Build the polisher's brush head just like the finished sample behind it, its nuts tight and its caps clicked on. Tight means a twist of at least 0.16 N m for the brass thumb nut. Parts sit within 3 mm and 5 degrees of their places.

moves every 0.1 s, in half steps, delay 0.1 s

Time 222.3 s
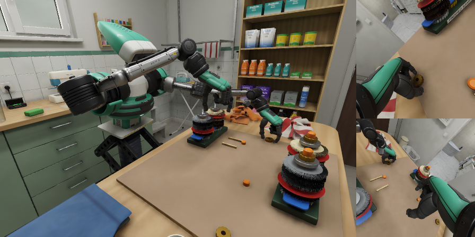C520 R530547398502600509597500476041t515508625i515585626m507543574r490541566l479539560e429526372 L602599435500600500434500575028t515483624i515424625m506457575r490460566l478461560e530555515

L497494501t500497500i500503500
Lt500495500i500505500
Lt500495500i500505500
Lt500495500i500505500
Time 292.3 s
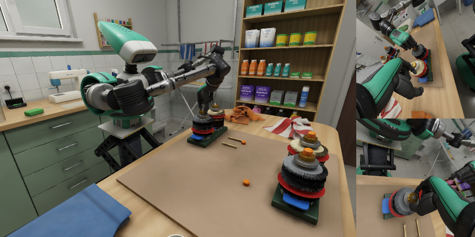C520 R524562440500600499488501599016t514526624i516570625m506543568r490540561l479539555e456532386 L544547491500600500523500597028t515483624i515424625m506456574r490459566l478461560e516527583

R499500497503614499500t502511497i501490498m500500497r500501497l500500498e420484442
R501498498501614498500t502512497i501488498m500500497l500500498
R500498500501612498500t502514497i502486497m500500497r500501498l500501498
R502498501502610496500t502516496i502484496m500501498r500501498e444448485
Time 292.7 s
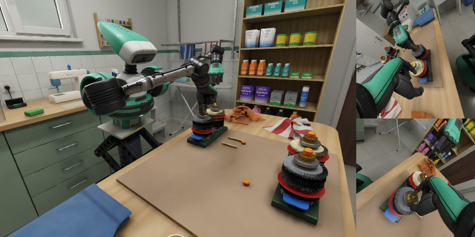C520 R524562439499600499564501577015t515526624i516569625m506543565r490541558l479540553e440527376 L544547491500600500523500597028t515483624i515424625m506456574r490459566l478461560e516528583

R500498500502606496500t502517495m500501498l500501499
R500496500501606498500t502518495m500501499r500501499l500501499
R502498501501608498500r500501499e509436530
R504496502501610498500
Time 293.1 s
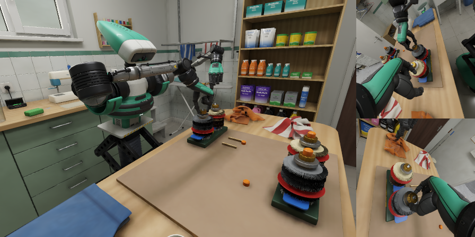C520 R523562439500600500598500520016t514526624i516569625m506545563r490542557l478541552e436518377 L544548491500600500523500597028t515483624i515424625m506456574r490459566l478461560e516527583

R504496502501612498500
R504496502500614500500e560444570
R504496502500614500500
R504496502500616500500e569464586
